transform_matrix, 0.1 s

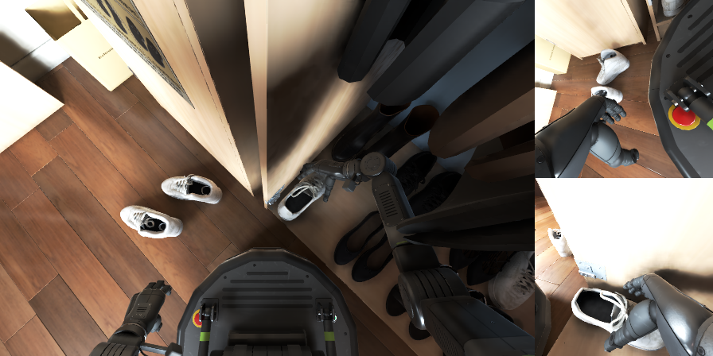R 462 -154 118, -43 28 -86, 72 68 -14, 95, tips 15 -9 124, 21 102 125, 4 101 125, -13 103 122, -28 101 104. L 112 288 169, -33 12 -94, -94 1 33, 63, tips 15 -8 124, 21 -86 125, 4 -86 125, -13 -86 122, -27 -88 110. Base. Head 0 46. Camera 312 0 871, 23 0 -97, 0 -100 0
right matrix: -0.543 0.724 -0.426 0.462 0.680 0.677 0.283 -0.154 0.493 -0.136 -0.859 0.118; gripper: 0.095; thumb: 0.015 -0.009 0.124; index: 0.021 0.102 0.125; middle: 0.004 0.101 0.125; ring: -0.013 0.103 0.122; little: -0.028 0.101 0.104
left matrix: -0.049 -0.943 -0.330 0.112 -0.993 0.011 0.118 0.288 -0.107 0.333 -0.937 0.169; gripper: 0.063; thumb: 0.015 -0.008 0.124; index: 0.021 -0.086 0.125; middle: 0.004 -0.086 0.125; ring: -0.013 -0.086 0.122; little: -0.027 -0.088 0.110
base: 0.000 0.000 0.000
head: -0.002 0.804

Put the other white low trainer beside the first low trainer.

right matrix: -0.533 0.728 -0.432 0.459 0.685 0.670 0.286 -0.154 0.498 -0.143 -0.855 0.107; gripper: 0.096; thumb: 0.015 -0.012 0.123; index: 0.021 0.105 0.124; middle: 0.004 0.107 0.125; ring: -0.013 0.106 0.122; little: -0.028 0.104 0.102
left matrix: -0.049 -0.943 -0.331 0.113 -0.993 0.011 0.118 0.288 -0.107 0.334 -0.936 0.169; middle: 0.004 -0.085 0.125; little: -0.028 -0.090 0.109
